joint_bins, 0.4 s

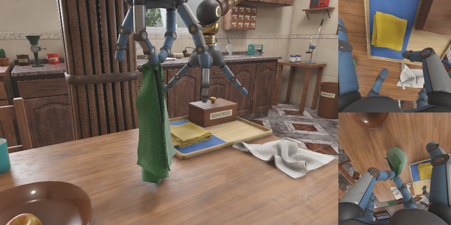R joints 31 67 -92 94 67 -89 -55, 681 -65 346, 0 0 -100, -47 88 0, 3, tips 0 -12 175, 116 0 177, -1 10 174, -116 0 177. L joints 55 71 -127 114 55 -67 36, 496 218 188, 0 -1 -100, -81 58 0, 65, tips 0 43 179, 146 0 158, 0 -42 179, -143 0 160. Torso joints 608. Base. Camera 1167 -307 389, -83 47 -30, 49 87 0

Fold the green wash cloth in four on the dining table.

138 119 118 137 118 132 130 1 128 128 128 128 128 128 128 128 128 128 128 128 128 128 128 128 128 128 128 85 128 128 128 128 128 128 128 128 128 128 128 128 128 128 128 128
